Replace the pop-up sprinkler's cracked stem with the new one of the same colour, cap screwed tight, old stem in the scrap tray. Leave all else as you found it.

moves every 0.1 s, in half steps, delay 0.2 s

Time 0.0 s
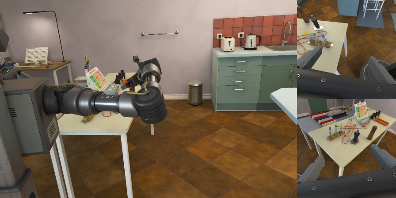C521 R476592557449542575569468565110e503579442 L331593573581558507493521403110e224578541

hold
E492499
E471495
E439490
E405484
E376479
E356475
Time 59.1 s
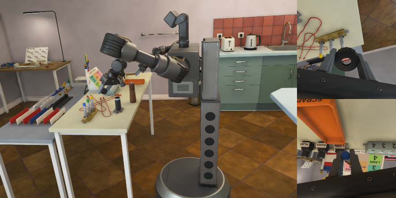C521 R466648803432569524485519403016e574586792 L426620601441579516444474422047e462541535

R514528558479530507500
R508516540485520505500
R503508521492512502500
hold
hold
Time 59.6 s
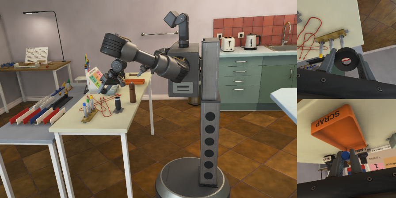C521 R469655817434570528461500408016e574587792 L426620602441579516444474422047e462541535

hold
hold
R502500499497498493500
R503504501493496485500
R504508503491496476500
R504512503488496470500
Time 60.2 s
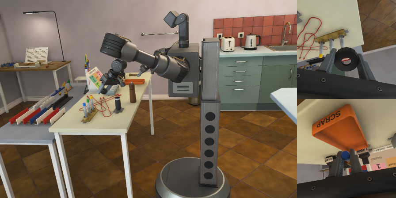C521 R469655817436572526461500408016e572586793 L426620602441579516444474422047e462541535

R503524501491498476500
R501540502
R495542504500500500500
R491534504504500509500
R491528504507500519500
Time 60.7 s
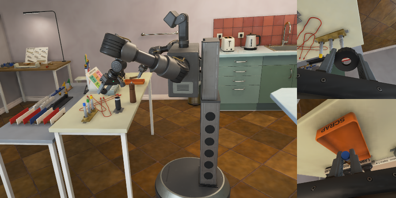C521 R469661818449584520463500407016e563587793 L426620601441579516444474422047e462541535

R494526501510500526500
R498522501510500526500
R498514501508500523500
R500508500
R500502500503500505511
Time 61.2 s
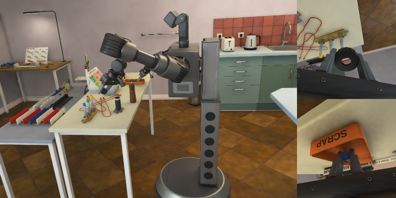C521 R467668818436572525463500407016e568589793 L426620602441579516444474422047e462541535

hold
hold
hold
hold
hold
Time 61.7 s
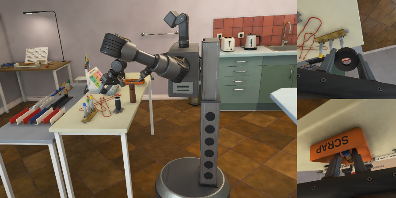C521 R467669819433569527463500407027e569590793 L426620601441579516444474422047e462541535

hold
R500496500
R502478499
R501454497500498500500
R497424495502496499500
